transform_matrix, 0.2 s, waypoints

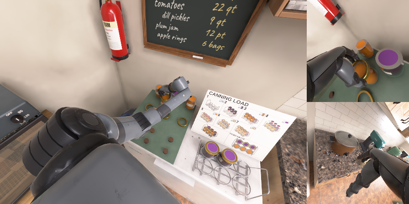R 429 -500 443, 2 -1 -100, 82 -57 2, 96, tips 17 -13 122, 29 106 123, 6 107 125, -18 107 121. L 633 374 116, -1 1 -100, -12 -99 -1, 66, tips 16 -5 124, 27 -87 125, 6 -88 124, -14 -43 56. Base. Camera 110 50 740, 51 43 -75, 65 -76 0
right matrix: 0.574 0.818 0.018 0.429 0.819 -0.574 -0.014 -0.500 -0.001 0.023 -1.000 0.443; gripper: 0.096; thumb: 0.017 -0.013 0.122; index: 0.029 0.106 0.123; middle: 0.006 0.107 0.125; ring: -0.018 0.107 0.121
left matrix: 0.992 -0.124 -0.012 0.633 -0.124 -0.992 0.009 0.374 -0.013 -0.007 -1.000 0.116; gripper: 0.066; thumb: 0.016 -0.005 0.124; index: 0.027 -0.087 0.125; middle: 0.006 -0.088 0.124; ring: -0.014 -0.043 0.056
base: 0.000 0.000 0.000

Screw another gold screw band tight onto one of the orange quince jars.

left matrix: 0.993 -0.116 -0.016 0.633 -0.116 -0.993 0.003 0.374 -0.017 -0.001 -1.000 0.109; gripper: 0.051; thumb: 0.019 -0.040 0.118; index: 0.026 -0.070 0.124; middle: 0.006 -0.072 0.121; ring: -0.014 -0.043 0.057
base: 0.000 0.000 0.001
